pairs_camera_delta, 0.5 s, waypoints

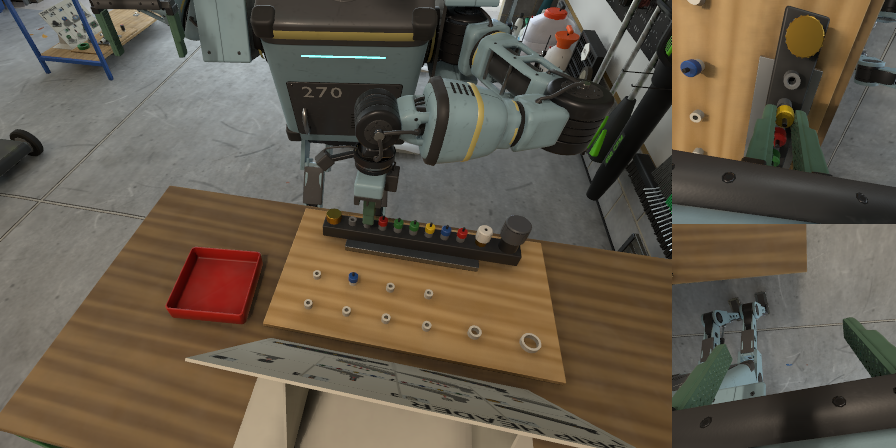R -341 -321 709, 1 67 74, -100 -4 5, 110. L 64 -20 745, 1 67 74, 21 -72 66, 17. Base. Camera 629, -1 -67 -74

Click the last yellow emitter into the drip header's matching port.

R: position x=+0 y=+0 z=+0 | L: position x=+0 y=+8 z=+9 rotation rx=-0.1 ry=+0.0 rz=+0.0 grip=-17 | base forward=+0 left=+0 turn_left=+0.0
